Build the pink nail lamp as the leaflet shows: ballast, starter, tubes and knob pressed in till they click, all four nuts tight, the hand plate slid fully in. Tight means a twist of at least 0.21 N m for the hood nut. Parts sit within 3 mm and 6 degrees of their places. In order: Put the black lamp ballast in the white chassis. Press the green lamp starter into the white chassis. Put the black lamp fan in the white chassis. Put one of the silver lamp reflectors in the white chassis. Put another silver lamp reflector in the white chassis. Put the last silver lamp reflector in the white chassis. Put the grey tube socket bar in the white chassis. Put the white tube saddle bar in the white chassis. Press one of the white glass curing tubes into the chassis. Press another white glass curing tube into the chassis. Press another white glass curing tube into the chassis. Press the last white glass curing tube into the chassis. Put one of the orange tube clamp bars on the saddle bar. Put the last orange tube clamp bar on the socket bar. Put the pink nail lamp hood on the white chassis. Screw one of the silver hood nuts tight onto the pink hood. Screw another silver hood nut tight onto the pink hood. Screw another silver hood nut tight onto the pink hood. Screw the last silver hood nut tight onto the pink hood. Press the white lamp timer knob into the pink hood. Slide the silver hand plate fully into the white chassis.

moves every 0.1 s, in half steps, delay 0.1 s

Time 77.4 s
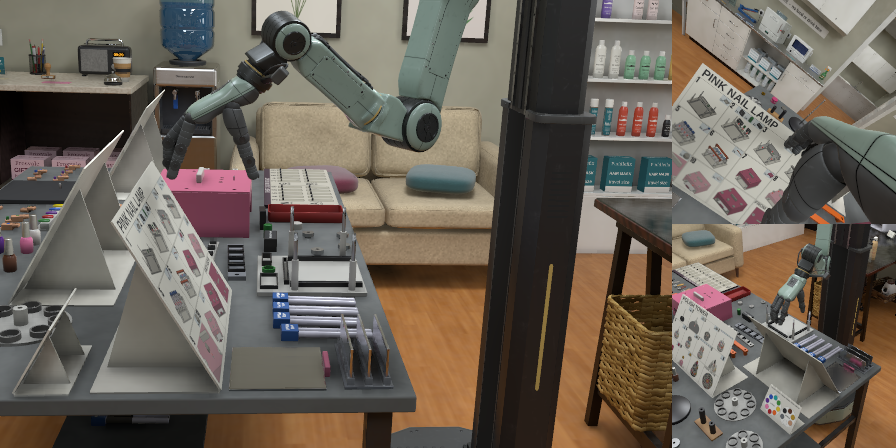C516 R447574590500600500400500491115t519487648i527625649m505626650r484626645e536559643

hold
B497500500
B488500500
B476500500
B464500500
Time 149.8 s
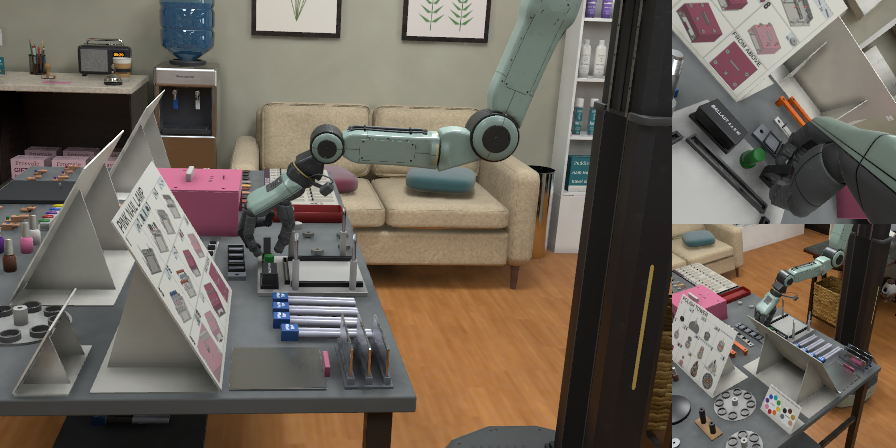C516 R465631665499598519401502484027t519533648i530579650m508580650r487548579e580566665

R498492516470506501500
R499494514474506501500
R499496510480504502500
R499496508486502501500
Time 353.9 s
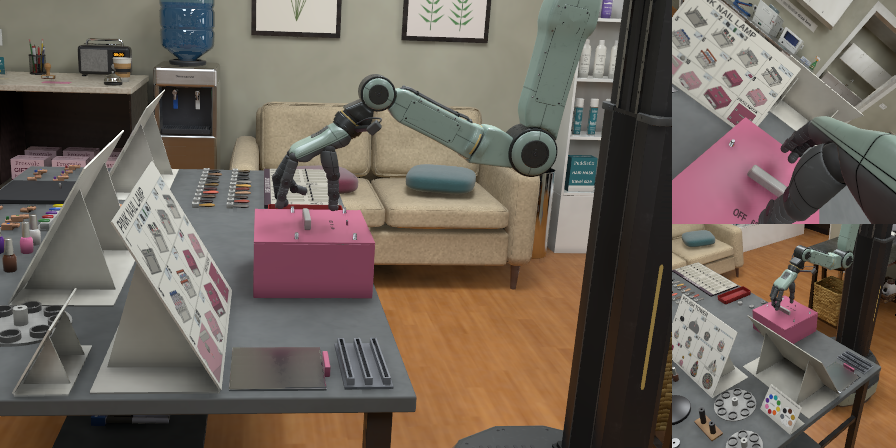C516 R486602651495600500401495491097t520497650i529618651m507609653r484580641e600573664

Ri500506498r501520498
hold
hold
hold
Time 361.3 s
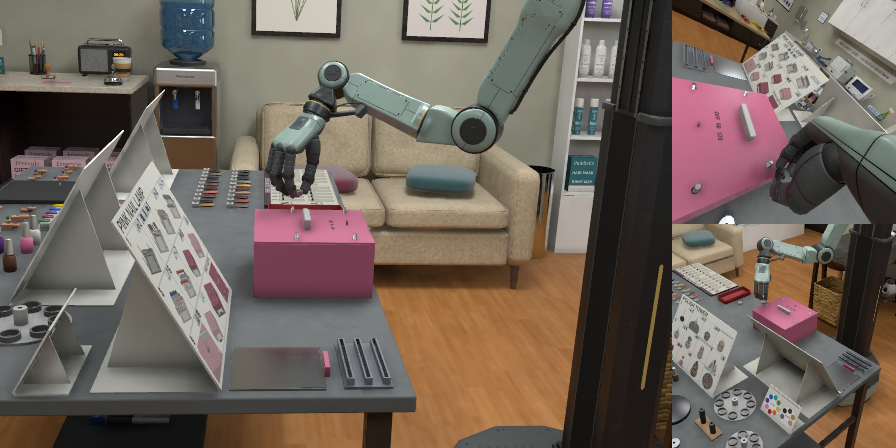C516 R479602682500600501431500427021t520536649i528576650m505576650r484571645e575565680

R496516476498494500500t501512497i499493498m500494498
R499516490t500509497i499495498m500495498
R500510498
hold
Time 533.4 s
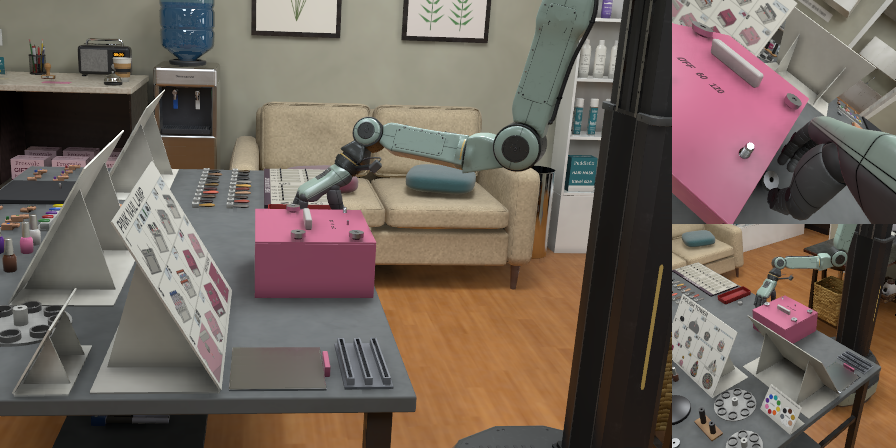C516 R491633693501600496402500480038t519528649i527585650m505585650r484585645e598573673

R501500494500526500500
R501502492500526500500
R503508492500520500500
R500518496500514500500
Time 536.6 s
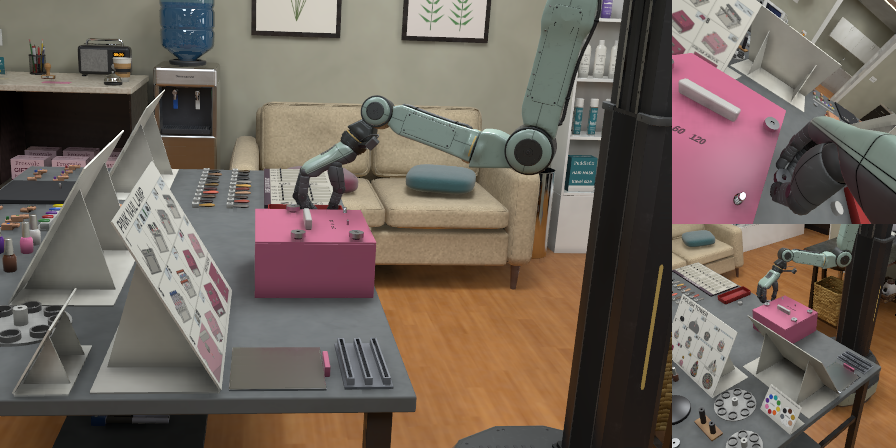C516 R492616691500600496400500503020t520537648i527575650m505577650r484572645e603574670

R515454487500470500500i500492498m500494498r500499500
R518466484498464500500
R520478484498462498500
R520486484500462498500
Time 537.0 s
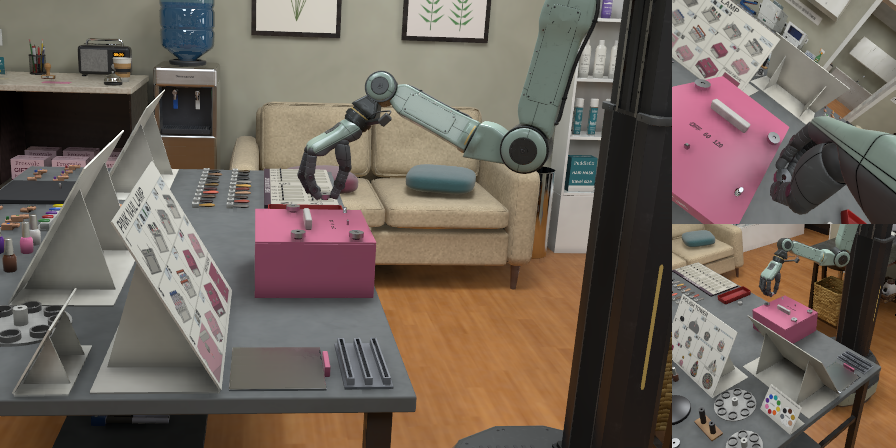C516 R496605688501600496402500481019t520537648i528575650m505577650r484571645e601573671

R520492484500462498500
R519494486498464500500
R519496486498464500500
R520498484500462498500
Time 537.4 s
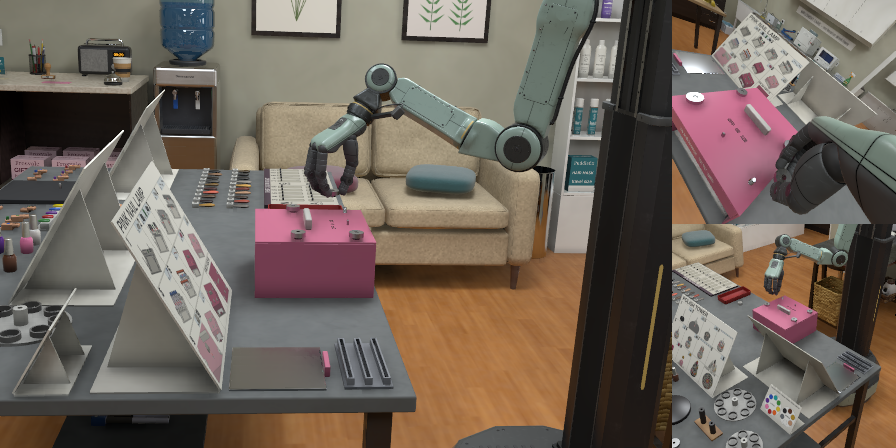C516 R500603685502600497411500454019t520537648i528575650m505576650r484571645e599573673

R520500484500464498500
R517502486498468500500
R515506489498472500500
R513508491500478498500t501511497i499494498
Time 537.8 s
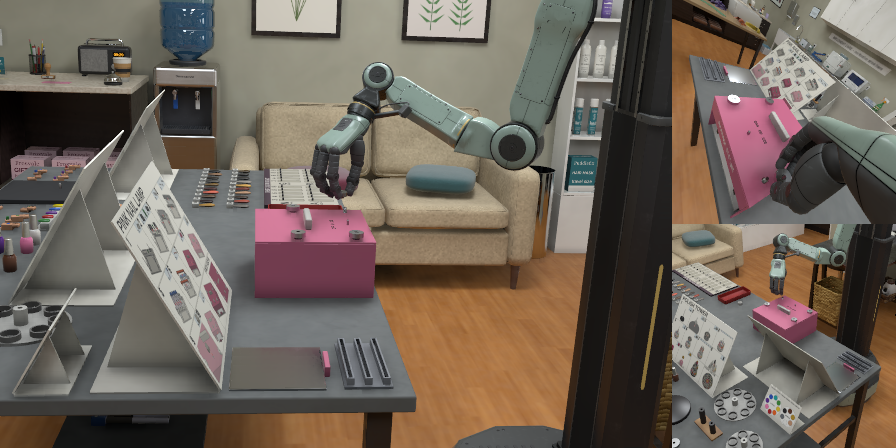C516 R505603681503600497427500432019t520537648i528575650m505576650r484571645e596572674

R507508495500486498500t501509497i499495498m500495498
R502510496t500509498m500496499
R502506498498498500500i500495499
hold
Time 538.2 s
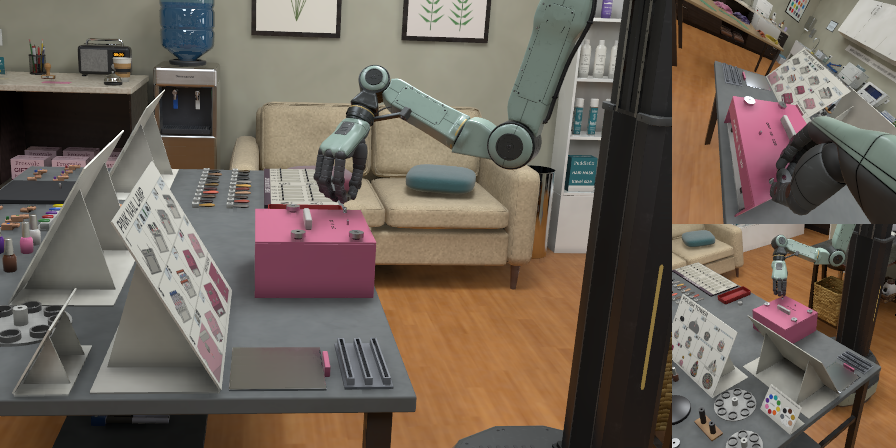C516 R507605680504600498435501424020t520536648i527575649m505576650r484571645e595572674

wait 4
R500500500
hold
hold
R502504496502500500500
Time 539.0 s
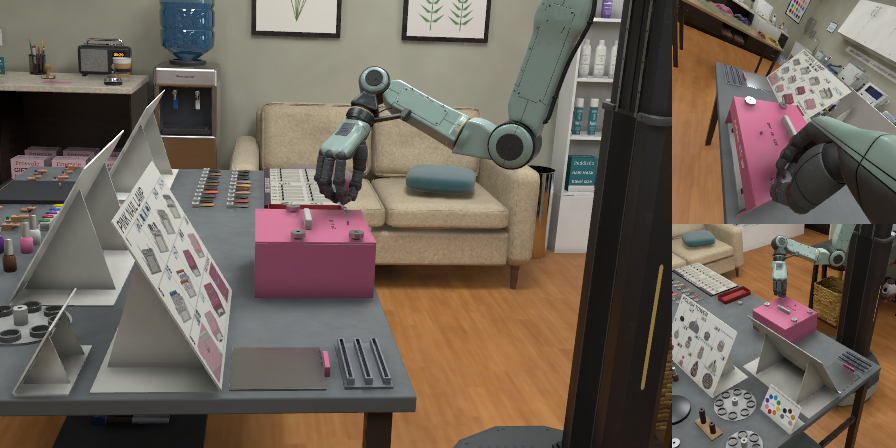C516 R507605680504600497436500423020t519537649i527575650m505577650r484571645e595572674

R503508494502500502500
R503508494
R502504496502500502500
R500504498
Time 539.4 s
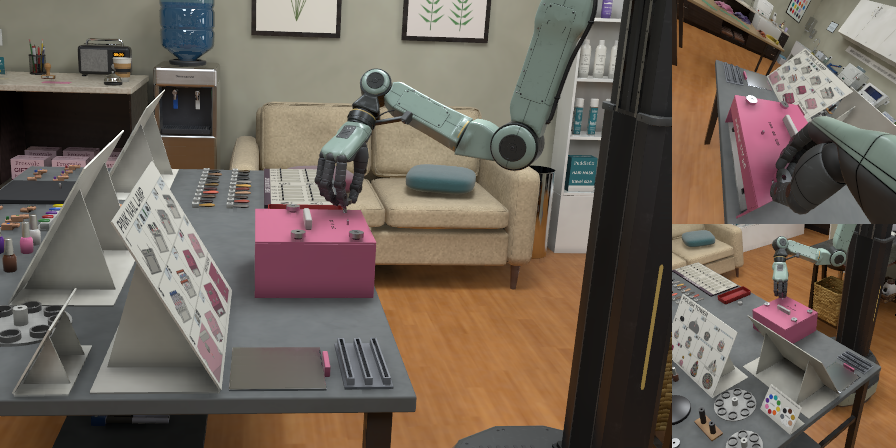C516 R507606679503600498436500423020t519537649i527575650m505577650r484571645e597572674

R498504498
R500502496
R502502496
R504502500
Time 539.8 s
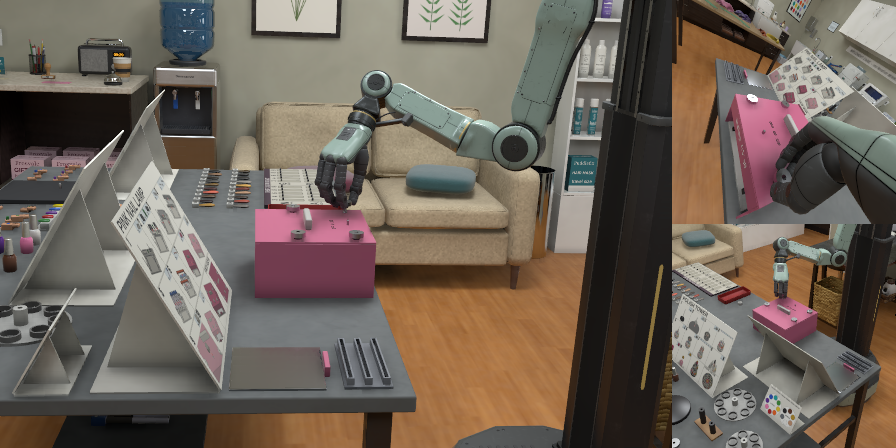C516 R507607679502600499436500423020t519537649i527575650m505577650r484571645e597573673

hold
R500502502
R498502504
R498500502
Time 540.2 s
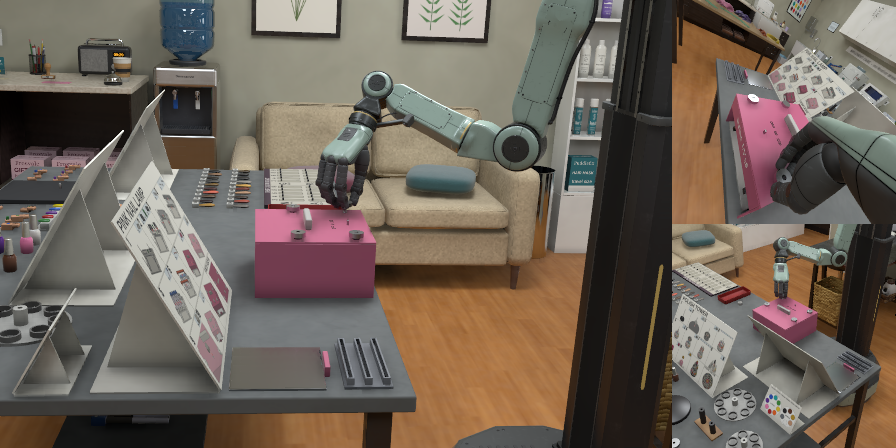C516 R507608679502600499436500423020t519537649i527575650m505577650r484571645e598573673

R498500498
R500502498
R502504500
R502506500
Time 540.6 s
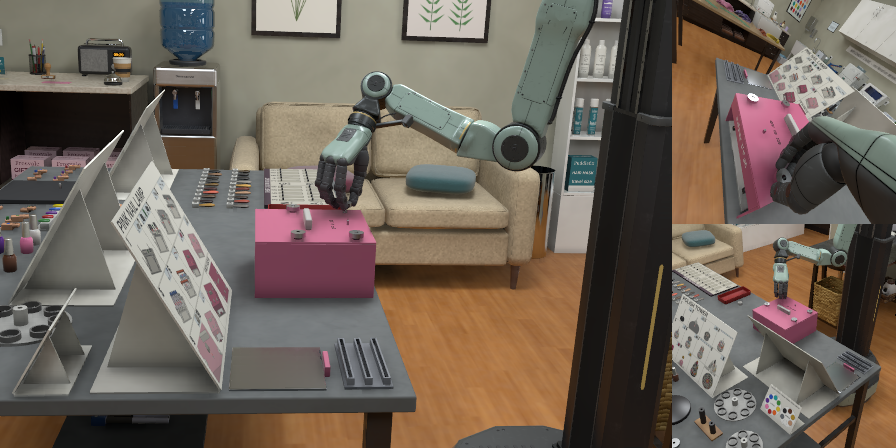C516 R507608679502600499436500423020t519537649i527575650m505577650r484571645e598573673

R500508500
hold
Rt502510497m501495498
Rt502511497i500494498m501494498
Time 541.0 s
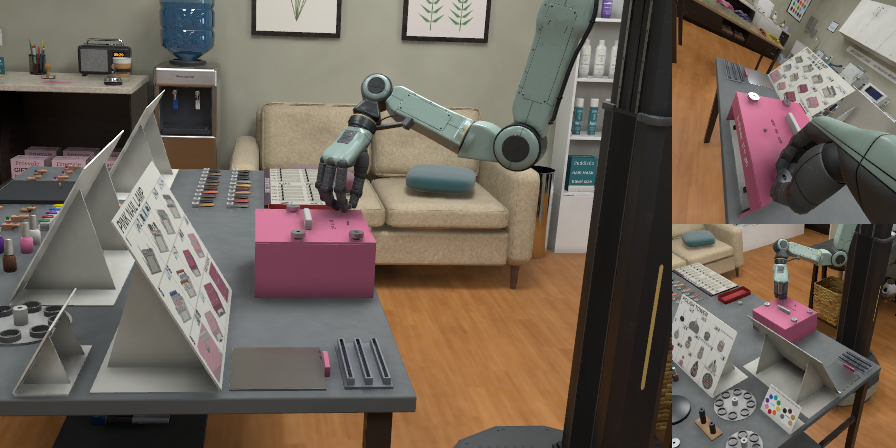C516 R507609679502600499436500423020t519537649i527575650m505577650r484571645e598573673

Rt502513497i500493498
Rt501510497i500494498m500495498
R498502500502500502500t500503499i500498499m500499499
R494502501504504504500t499500500i499500500m500499500
R494500501504524502500t500501500m500500501
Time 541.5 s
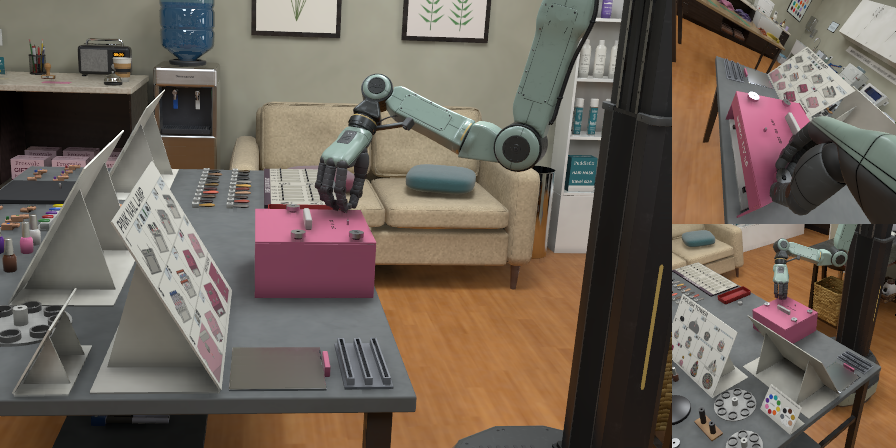C516 R507609679501600499435500424021t520535648i528575649m505576650r484571645e598573673

R494500501502544502500t500504499m500499500r500503500
R498500502500552502500t500508498i500497499r500501500
R500500500500552502500t500510498i500496499m500498499
R498500500500548500500t500508498r500499500
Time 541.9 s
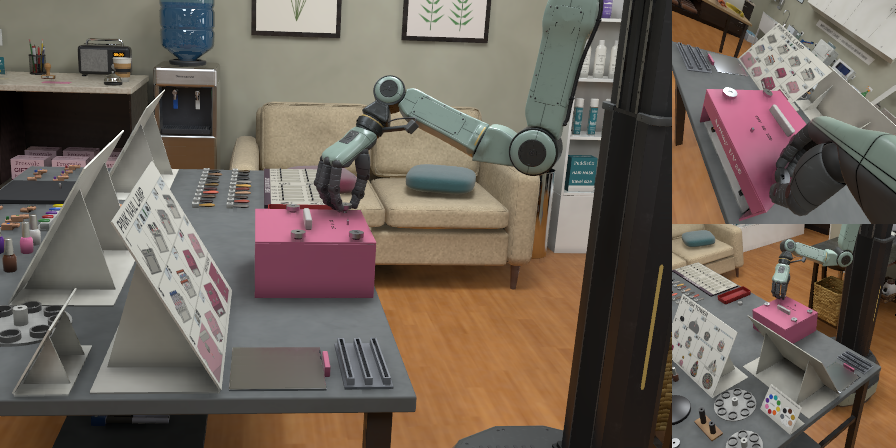C516 R506609679500600500414500449022t519535649i527576650m505576650r484572645e606574669

R498500500500546500500t501508498r500499500
R498500500502544502500
R500500500502540502500
R500500500500538500500
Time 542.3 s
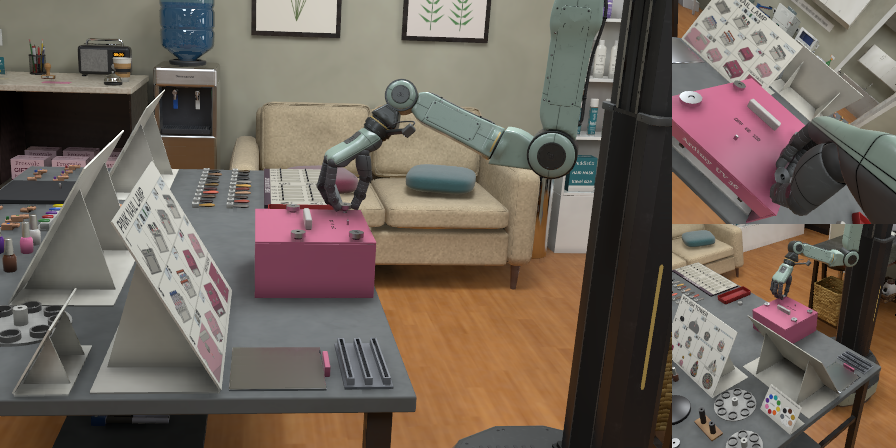C516 R506609679500600500402500482021t519535648i527576650m505575650r484571645e614574666

R498500500500538500500t501506499i500497499m500499500
R498500500500538500500t500502500i500499500m500499500
R500500500502534500500t500499500i500501500m500501500
R500500500502520500500r500501500
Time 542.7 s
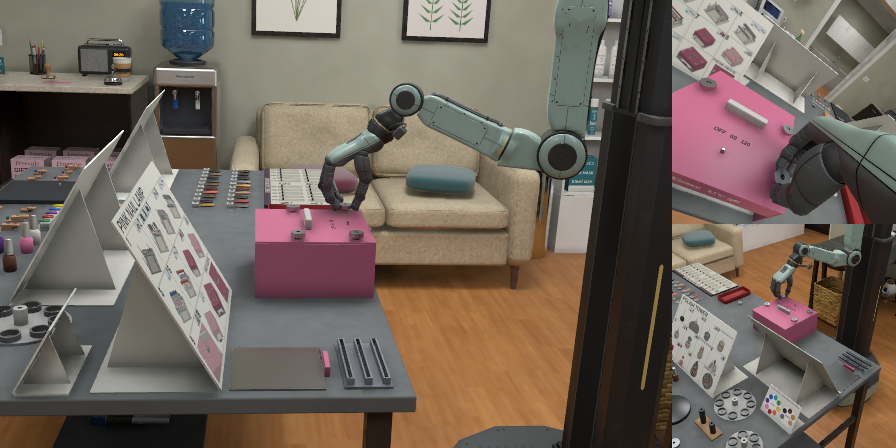C516 R506609679500600500401500511022t519534649i528576650m505575650r484571645e618574665

Rt500499500i500501500m500502500r500502500
Ri500501500
R500500500500500500500t501497500i500503500m500503500r500504500
Rt501495500i500505500m500505500r500507500
Rt501496500m500505500r500509500
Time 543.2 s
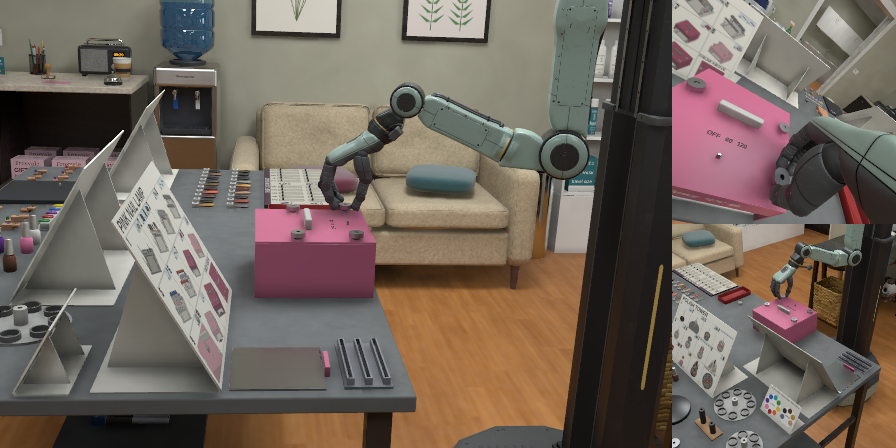C516 R506609679500600500401500517027t519532649i528579650m505578650r484574645e618574665

Rt500499500r500507500
hold
R496500504
R490498503
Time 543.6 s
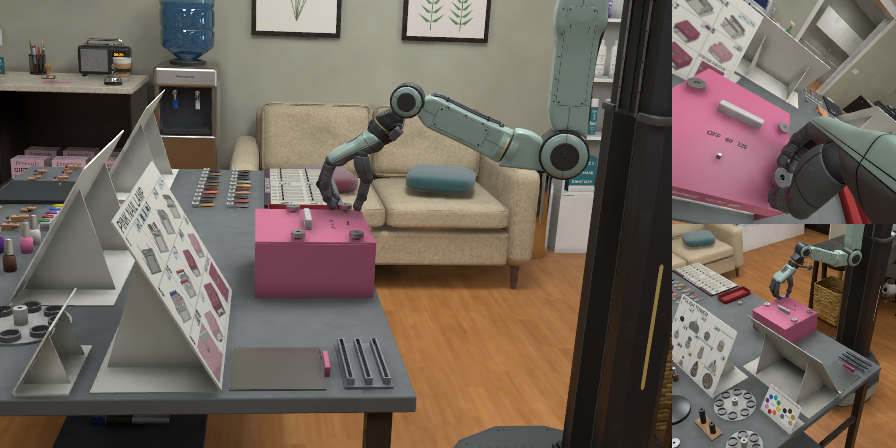C516 R506609679500600501401500517034t519529649i528583650m505583650r484583645e618574665

R486498497
R485500488
R485500487
R485500489t502505499
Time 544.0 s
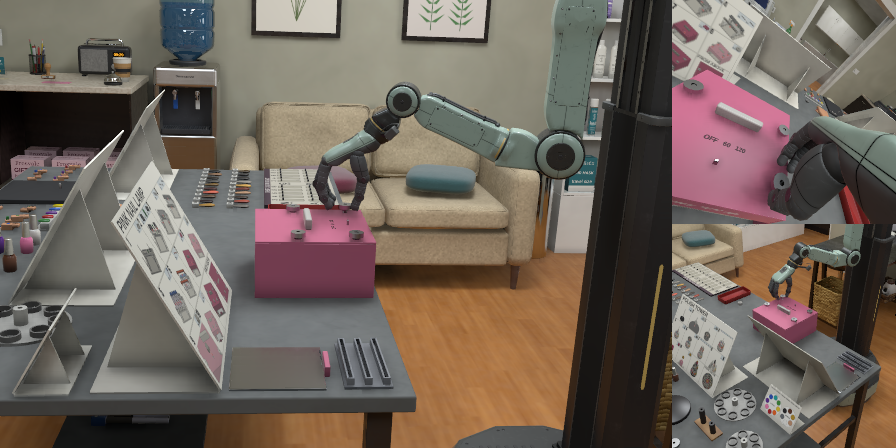C516 R504609678500600501401500517038t518526649i528583650m505583650r484583645e616574665

R483500492t502507499
R480500496t502508499
R480498500t500509499
R480498504t499510499
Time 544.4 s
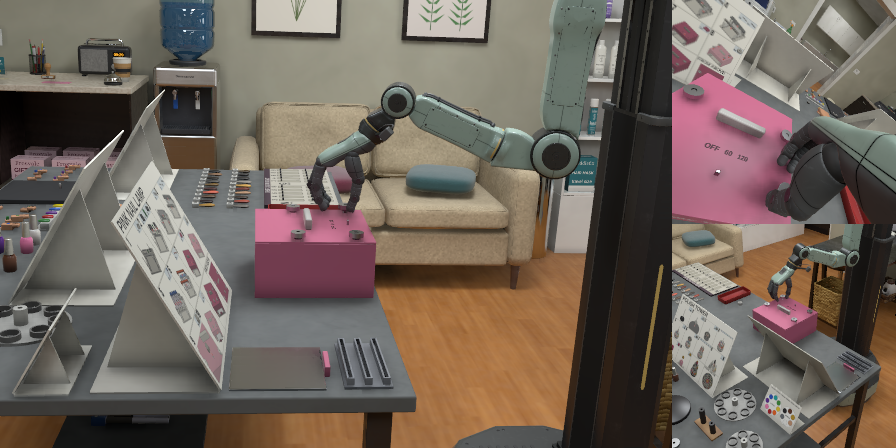C516 R501609676501600501401500517039t521524649i528583650m505583650r484583645e613574666

R481500508t497510498
R485500513t496509498
R488500515t494505499
R492500517t493501499
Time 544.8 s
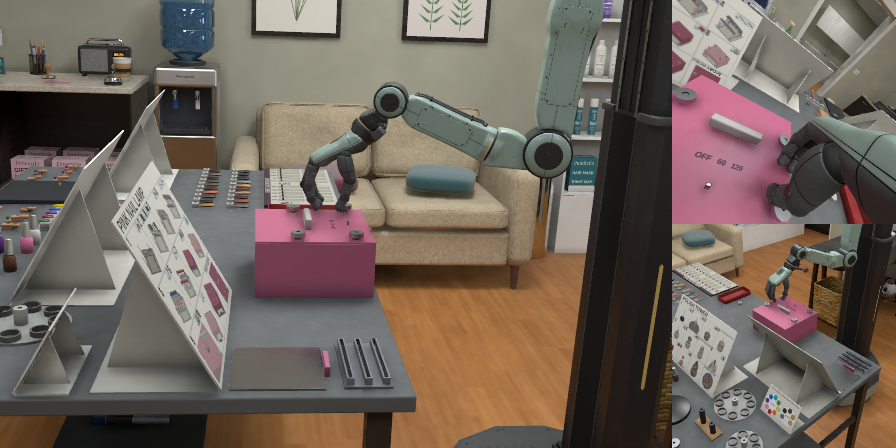C516 R497609677500600500402500517029t524534648i528583650m505583650r484583645e610574666

R496500520t493498500
R500500520t494495501
R506502517t496493501
R509502515t498492501
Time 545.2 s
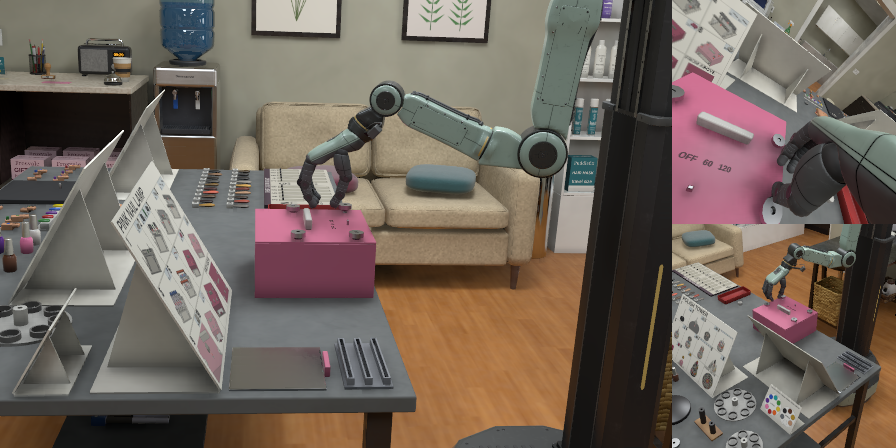C516 R495609681500600500401500517026t518537647i528583650m505583650r484583645e608574667

R511502513t499491502
R515502511t499489502
R519504508t500489502
R520504504t502488502
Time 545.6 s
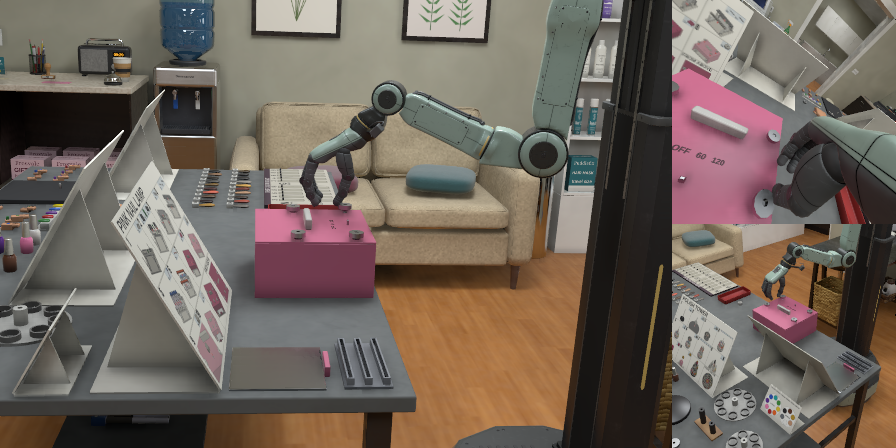C516 R497609684500600500401500517028t516535648i528583650m505583650r484583645e609574667

R520504500t503488502
R519502494t505490501
R517502490t506494501
R515500487
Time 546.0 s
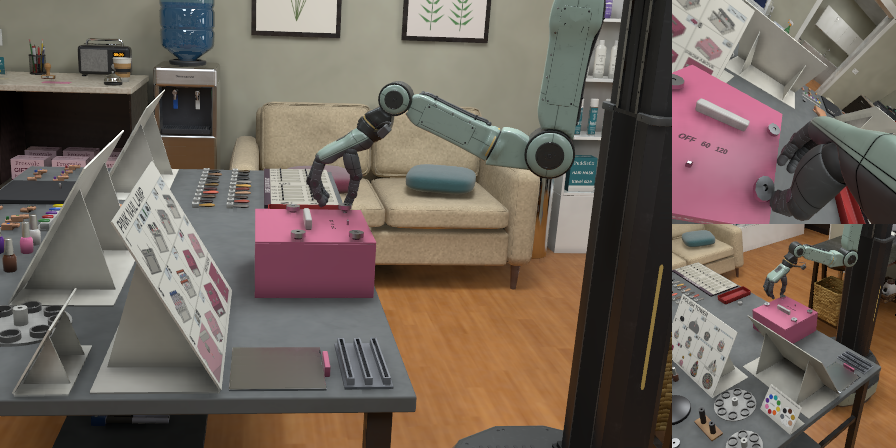C516 R501609685500600501401500517038t515525649i528583650m505583650r484583645e612574666

R511500487t506501500
R507500487t504504500
R506500484t502505500
R502500482t502506499
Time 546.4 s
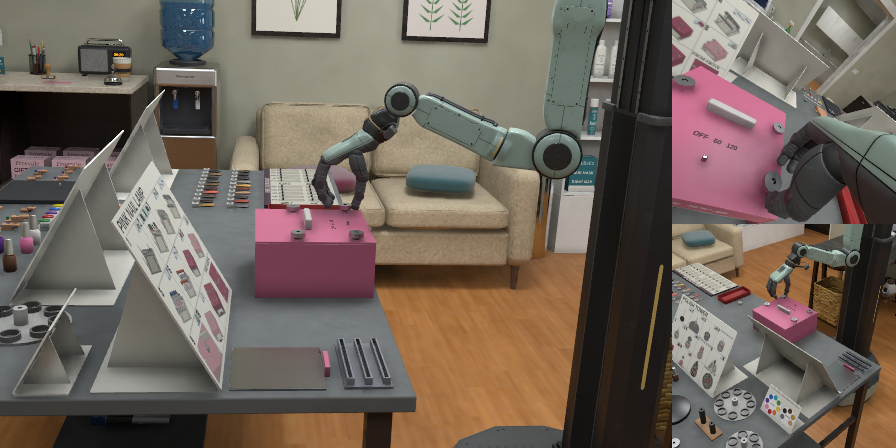C516 R503609682500600501401500517041t521522649i528583650m505583650r484583645e615574665

R496500482t501507499
R493500485t501507499
R489500487t500507499
R487500491t499507499
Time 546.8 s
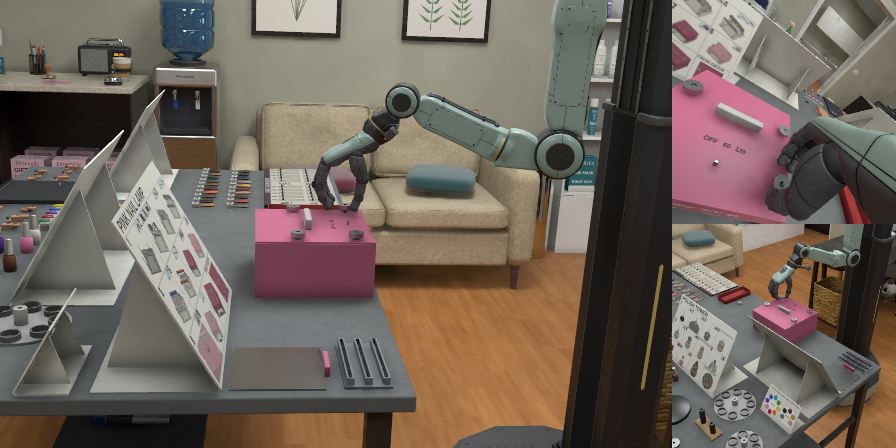C516 R503609678500600501401500517038t521526649i528583650m505583650r484583645e616574665

R485500492t499508499
R482500496
R480500500t498509499
R480500504t497509498
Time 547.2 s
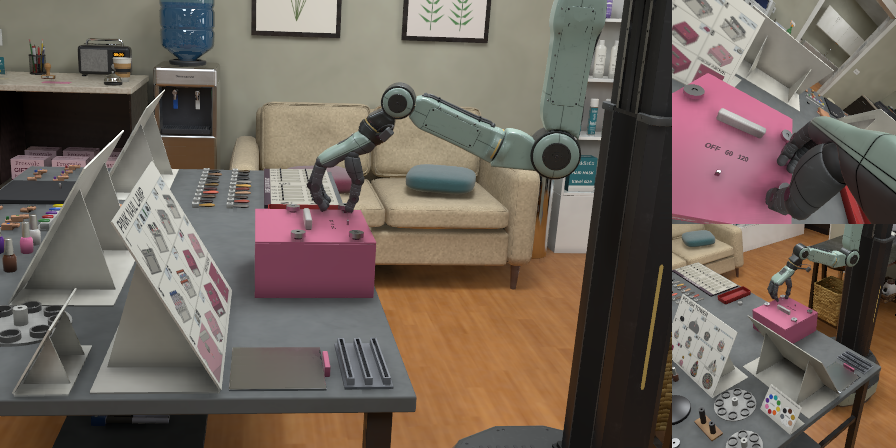C516 R501609676500600501401500517037t522527649i528583650m505583650r484583645e613574666

R483500510t496508498
R487500515
R488500517t494502499
R492500517t493499500
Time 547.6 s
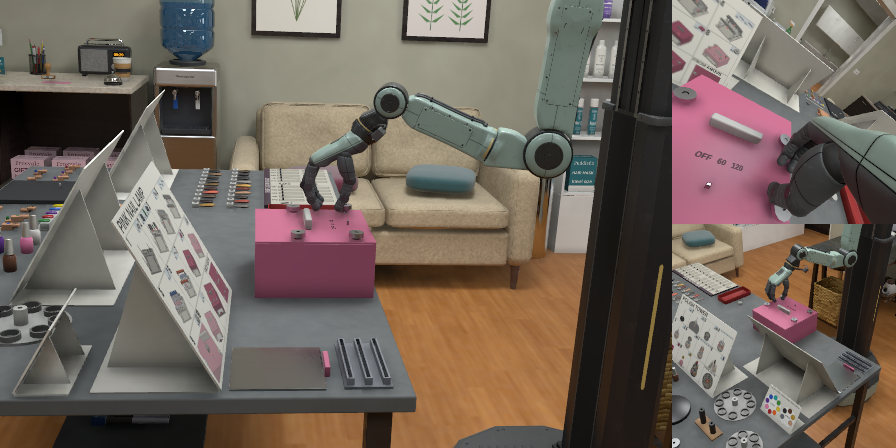C516 R497609677500600500402500517028t524536647i528583650m505583650r484583645e610574666

R496500518t493497501
R500502520t493495501
R506502521t494493501
R510502517t496491501
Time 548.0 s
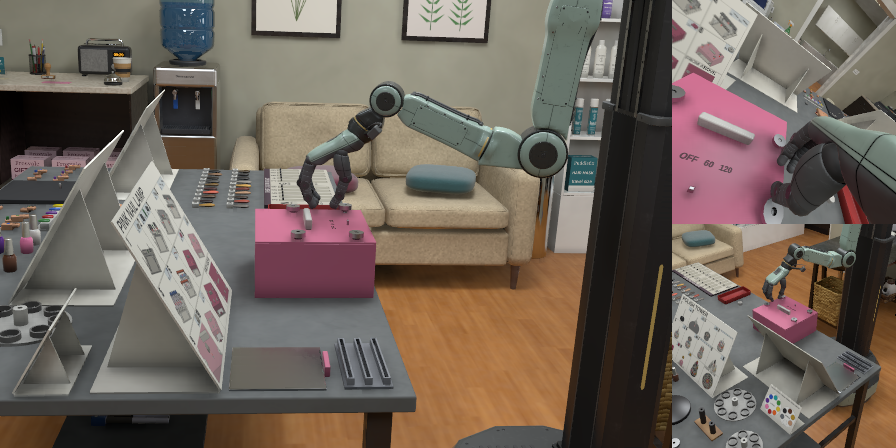C516 R495609681500600500402500517026t519537647i528583650m505583650r484583645e608574667

R513504515t498490502
R515504511t499489502
R519504508t500488502
R522504504t502488502
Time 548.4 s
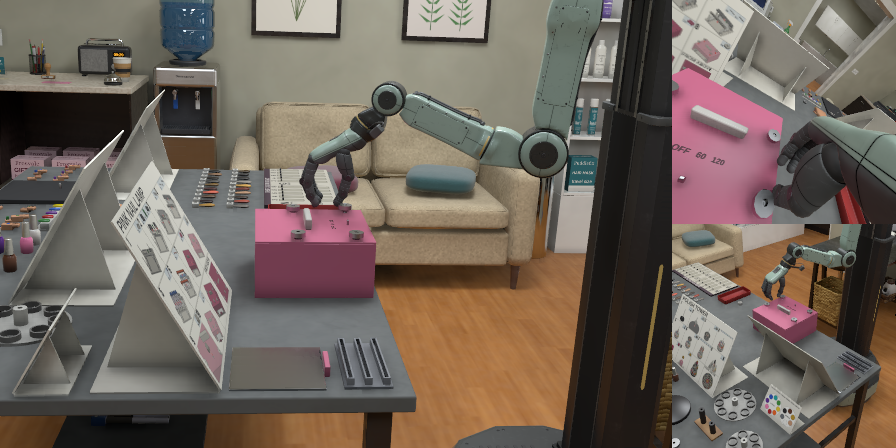C516 R497609684500600500401500517029t515535648i528583650m505583650r484583645e609574667

R520504500t504489502
R518502496t505492501
R517502494t506495501
R515502489t507498500
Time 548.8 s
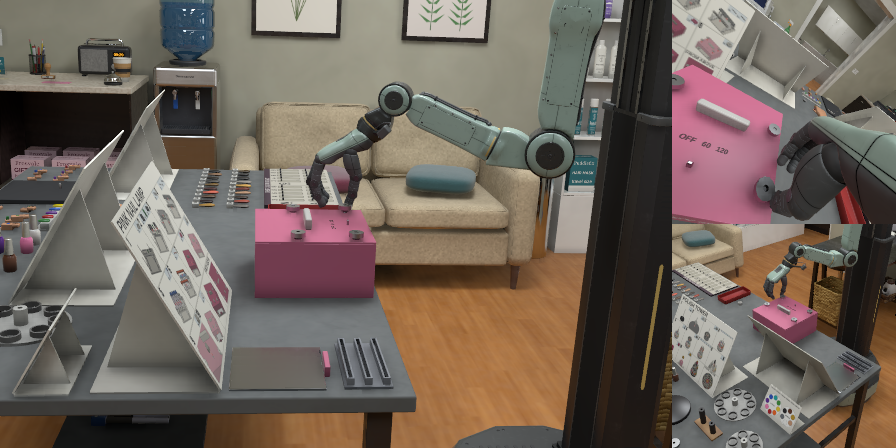C516 R501609685500600501401500517039t515525649i528583650m505583650r484583645e612574666

R513502487t506501500
R510500485t504504500
R506500484t503505500
R502500484t502506499
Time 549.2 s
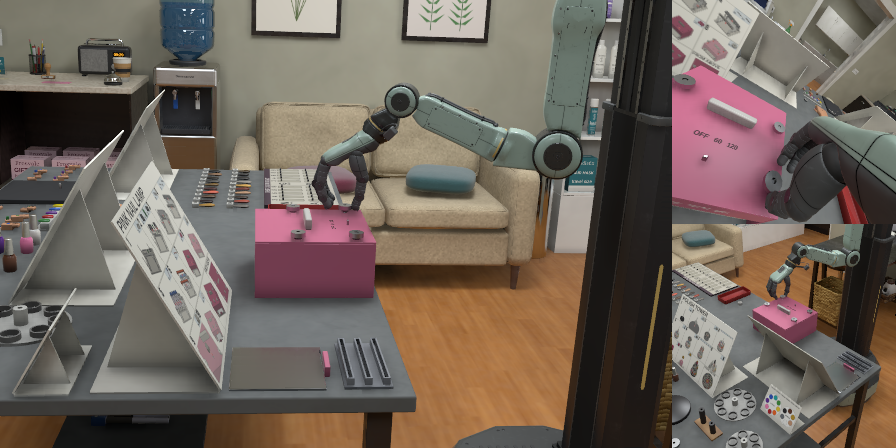C516 R504610682500600501401500517041t520522649i528583650m505583650r484583645e616574665

Rt501507499
R498500498t500506499
Rt500506499
Rt499507499
Rt499507499
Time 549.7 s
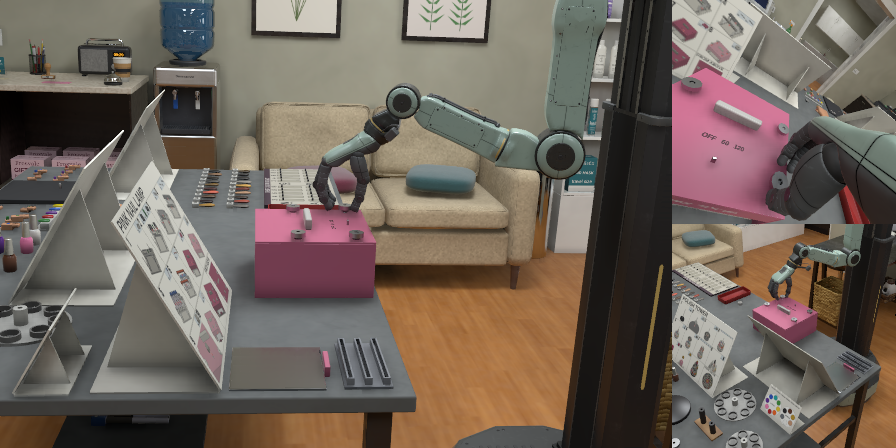C516 R504610680500600501401500517037t521526649i528583650m505583650r484583645e616574665

R495500493t499508499
R491500489
R487500487t500509499
R485500488t501510498
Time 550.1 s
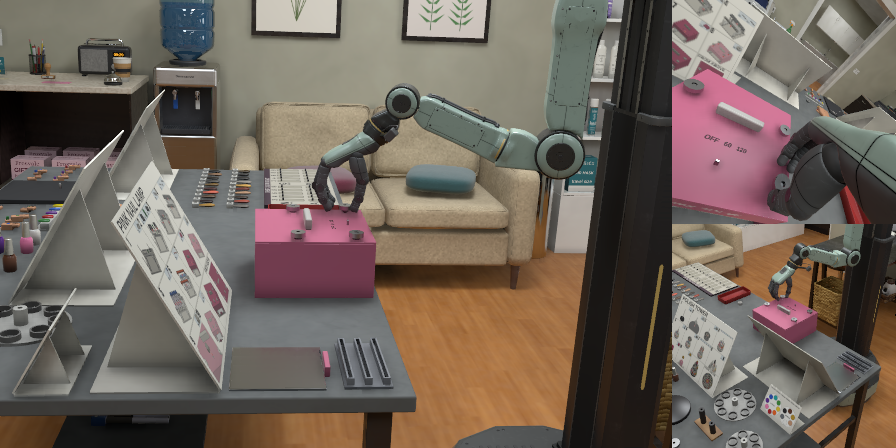C516 R503610678500600501401500517037t519526649i528583650m505583650r484583645e616574665

R481500492
R480500496t501511498
R480498502t499511498
R479498506
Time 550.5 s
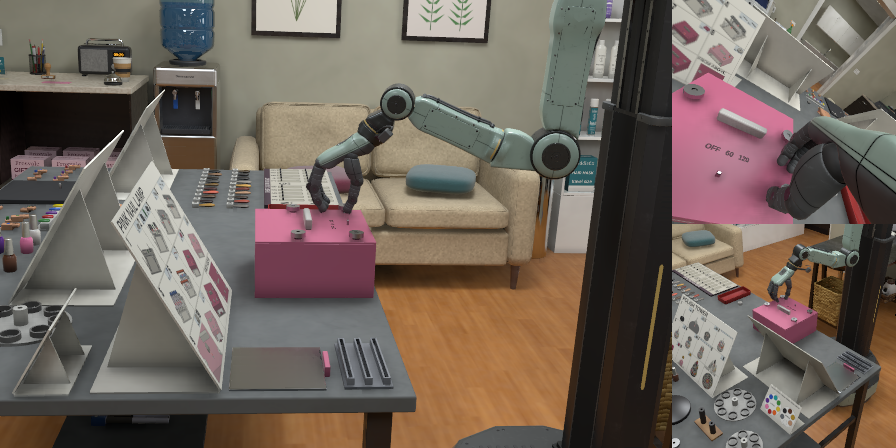C516 R500610676500600500401500517034t523530649i528583650m505583650r484583645e614574666

R483500510t496507499
R487500513t495503499
R488500515t494500500
R492500517t494497500
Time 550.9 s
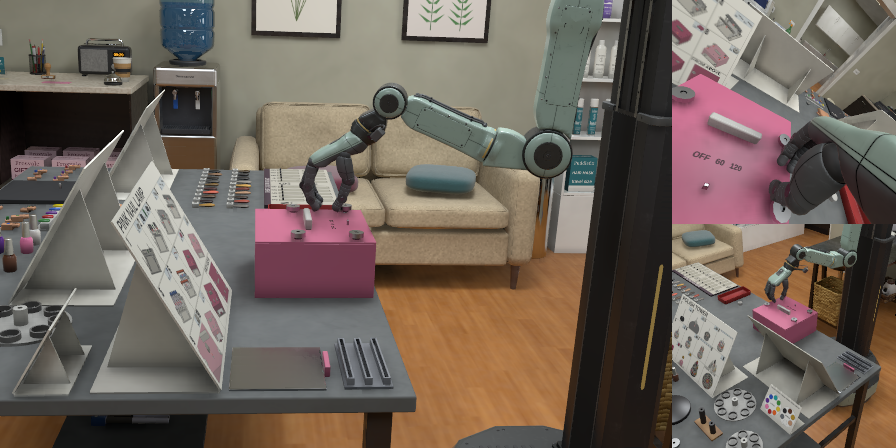C516 R496610678500600500402500517025t523538647i528583650m505583650r484583645e610574666

R496502518t494494501
R500502518t496492501
R504502517t497491502
R508504517t497490502
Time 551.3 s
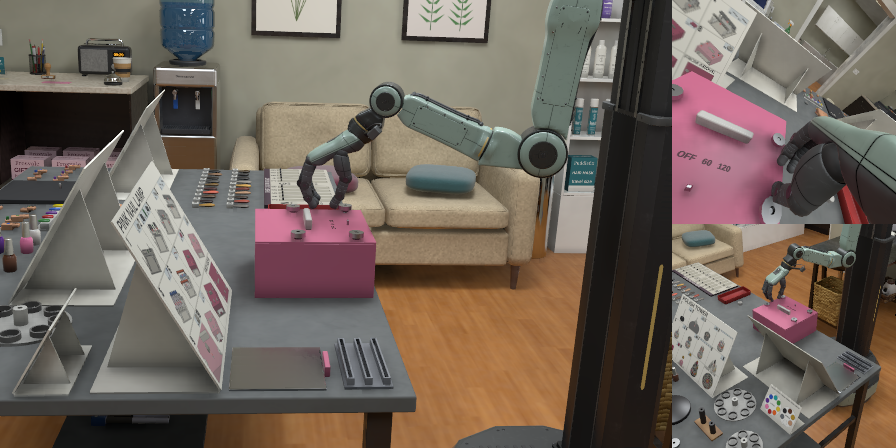C516 R495609681500600500401500517026t518537647i528583650m505583650r484583645e608574667

R513504515t498489502
R517504512t499488502
R519504508t500488502
R522504504t502487502
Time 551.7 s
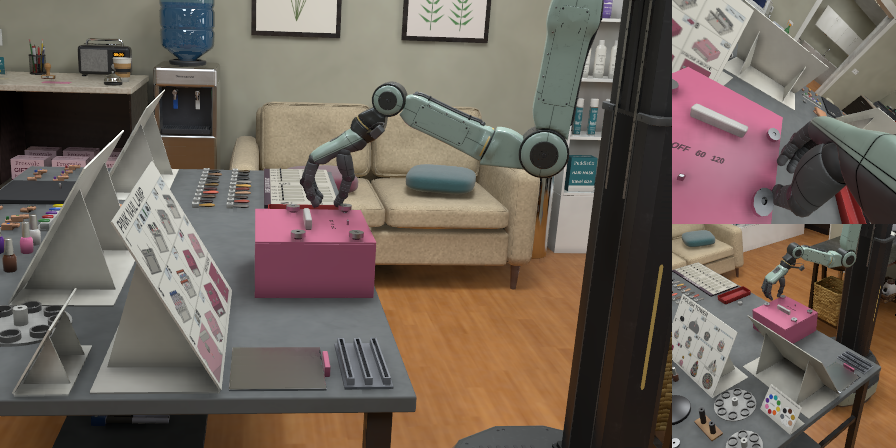C516 R497609684500600500401500517029t516534648i528583650m505583650r484583645e609574667

R522504498t503488501
R519502494t505491501
R517502492t506495500
R513500489t506499500
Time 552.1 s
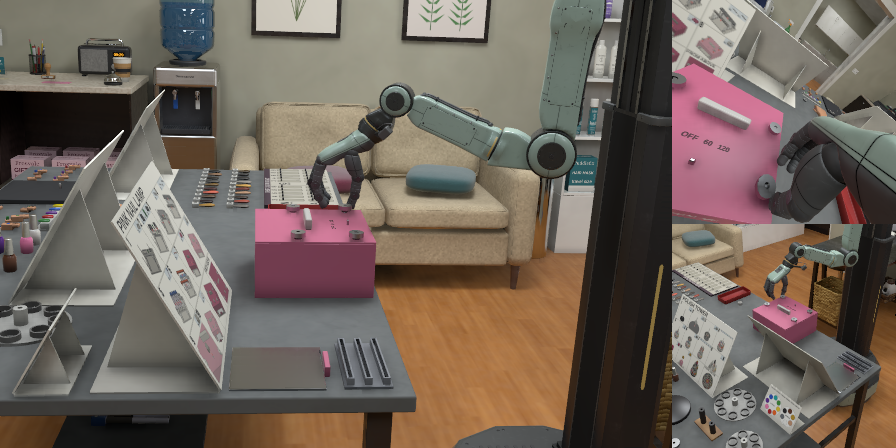C516 R501610684500600501401500517042t516522649i528583650m505583650r484583645e613574666

R509500487t504503500
R507502487t503504500
R506500484t503506500
R502500482t502507500
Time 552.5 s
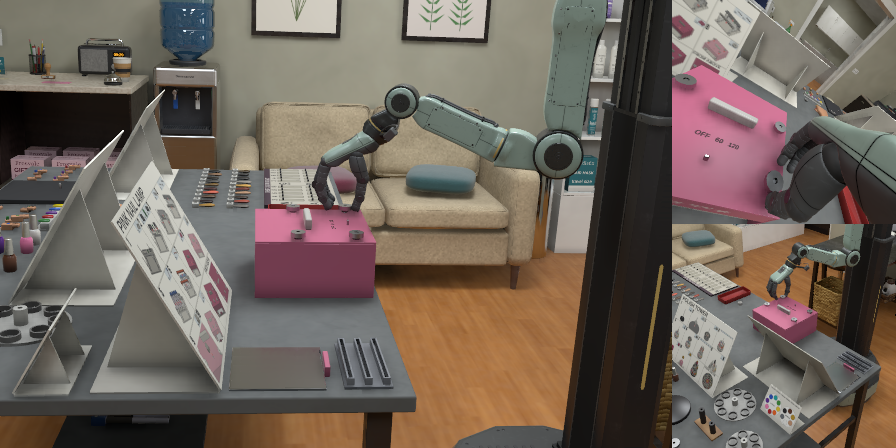C516 R504610682500600501401500517041t521522649i528583650m505583650r484583645e616574665

R498500484t500507499
R493500485t500507499
R489500487t500507499
R485500488
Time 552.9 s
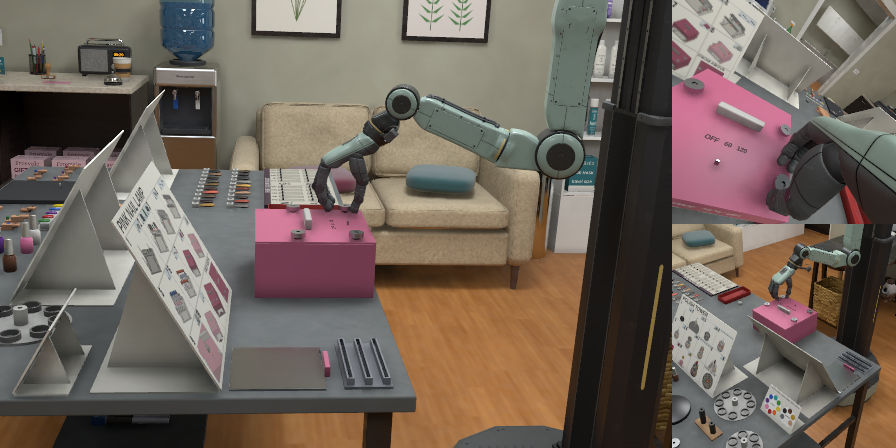C516 R503610678500600501401500517038t520526649i528583650m505583650r484583645e616574665

R483500492t500508499
R480500496t500509499
R480500500
R481498506t498509498
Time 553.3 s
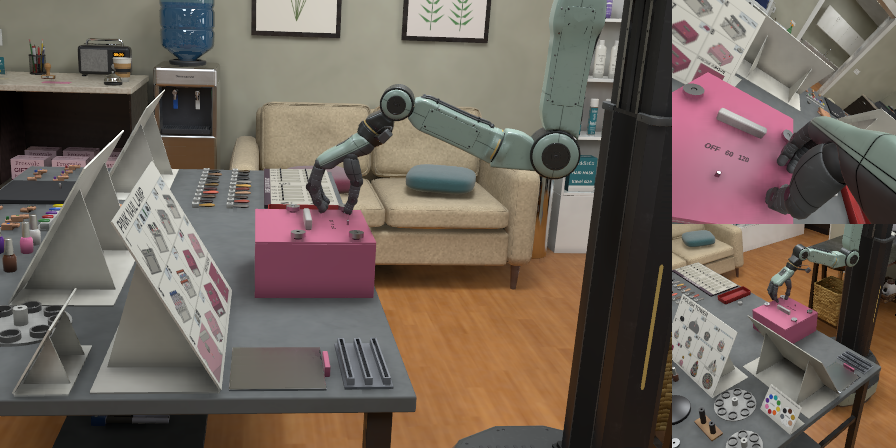C516 R500610676500600500401500517036t523528649i528583650m505583650r484583645e614574666

R483498510t496507498
R485500513t495505498
R488500515t494502499
R492500517t493499500
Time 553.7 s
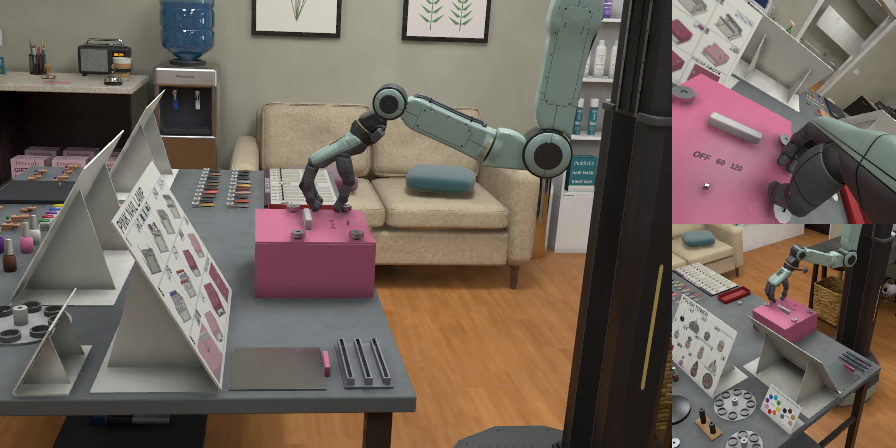C516 R496610677500600500402500517027t523536647i528583650m505583650r484583645e610574666

R496502520t493497501
R502502520t494495501
R506504521t494493501
R508504519t495491502
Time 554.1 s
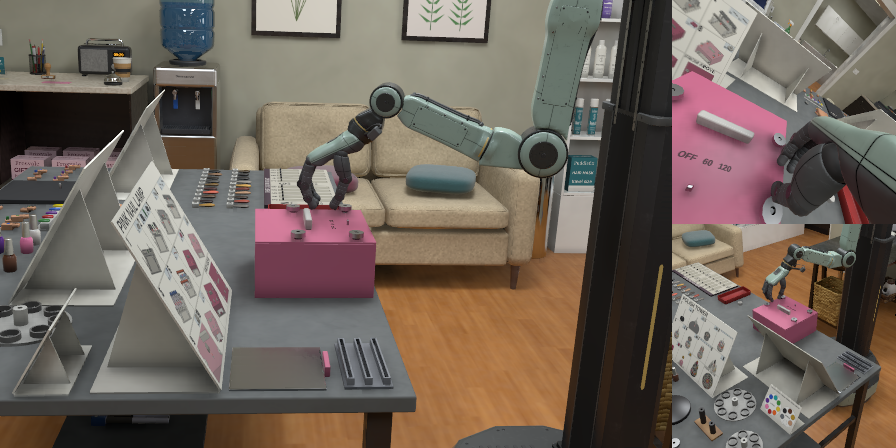C516 R495610681500600500402500517026t519538647i528583650m505583650r484583645e608574667

R513504515t497489502
R517504512t499489502
R519504508t501489502
R522504504t502488502
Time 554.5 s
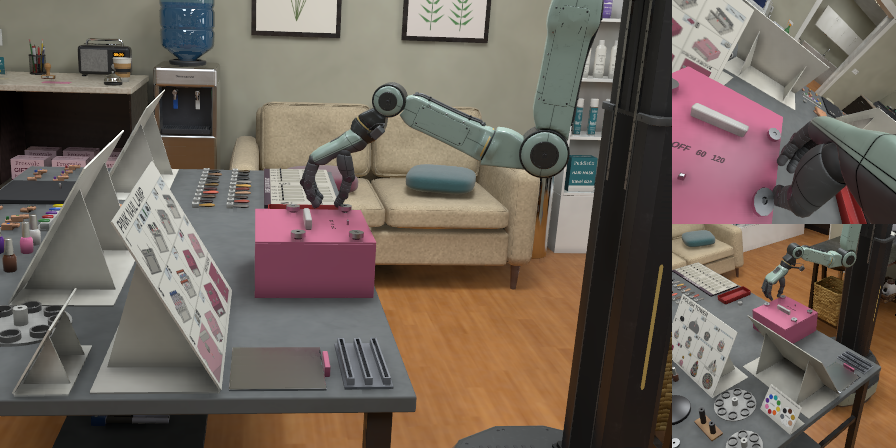C516 R497610684500600500401500517029t515534648i528583650m505583650r484583645e609574667

R520504500t504489502
R518502496t505491501
R517502492t506495500
R515502489t506498500
